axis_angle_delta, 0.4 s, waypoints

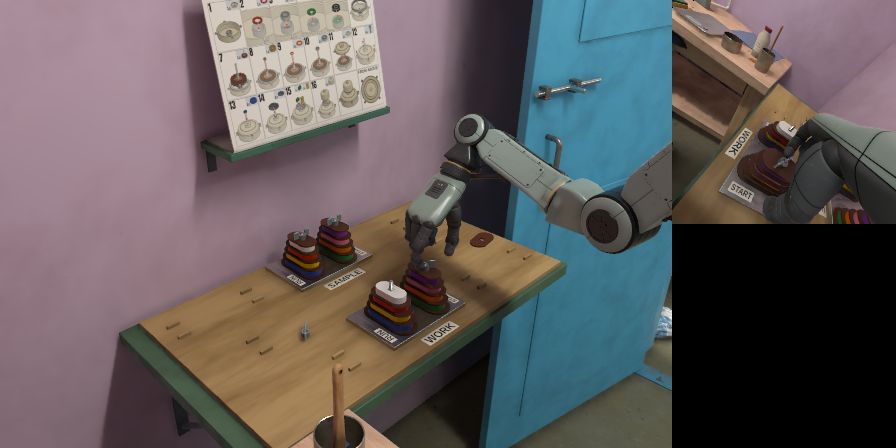R 589 197 122, 0 0 -100, -23 97 0, 45, tips 19 11 148, 20 99 147, 8 52 89, -13 49 79. Base. Camera -330 842 777, 81 -37 -46, -43 -90 -2

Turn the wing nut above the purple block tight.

position: 0.0 1.0 0.0; rotation: 0.00 -0.01 1.00 5.6; gripper: 2.4; thumb: 0.3 1.6 -1.9; index: 0.3 -1.6 -1.7; middle: 0.0 0.0 -0.1; ring: 0.0 0.0 0.0
base: -0.1 0.0 0.0
